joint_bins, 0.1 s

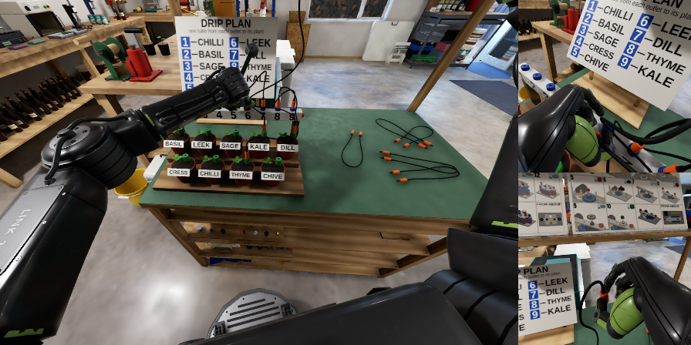R joints 129 41 -86 81 62 -81 91, 608 -258 509, 64 26 -72, 64 -70 31, 2, tips 20 33 107, 20 56 108, 6 45 63, -10 43 56, -22 42 51. L joints 92 1 -84 62 41 -66 123, 692 -100 201, 43 -57 -70, -80 -61 0, 14, tips 17 -27 107, 17 -67 108, 7 -43 74, -10 -40 66, -21 -39 59. Torso joints 375. Base. Camera 101 -19 492, 65 -14 -74, -21 -98 0

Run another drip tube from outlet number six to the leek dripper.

131 128 126 134 120 131 128 0 128 128 128 128 128 128 128 128 128 128 128 128 128 128 128 129 132 129 134 128 126 129 37 128 128 128 128 128 128 128 128 128 128 128 128 128 128 128 127 128 128 128
